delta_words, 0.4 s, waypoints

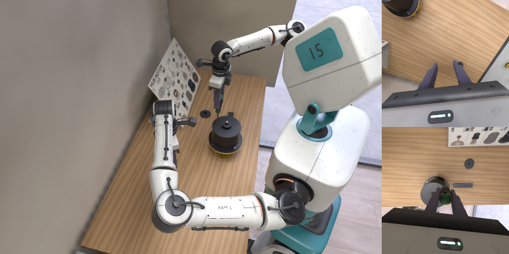R 90 811 844, 0 100 0, 41 0 91, 33. L -102 826 565, 0 100 0, 26 0 -96, 50. Base. Camera 1052, -3 75 66, 100 4 0

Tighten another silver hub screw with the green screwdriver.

R left 1 ccw 51 close 32 L right 0
